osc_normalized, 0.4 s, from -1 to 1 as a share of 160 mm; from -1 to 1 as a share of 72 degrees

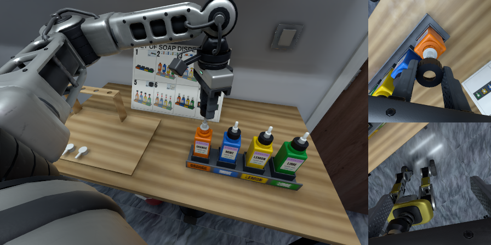R 310 -211 444, 0 0 -100, 0 -100 0, 110. L 413 205 214, -1 0 -100, 60 80 -1, 33. Base. Head 37 42. Camera 107 50 472, 59 45 -67, 60 -80 0

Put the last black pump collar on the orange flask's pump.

[0.000, 0.000, 0.000, 0.000, 0.000, 0.000, -1.00, -0.001, 0.000, -0.150, 0.000, 0.000, 0.000, 0.60, 0.000, 0.000, 0.000, 0.000, 0.000]
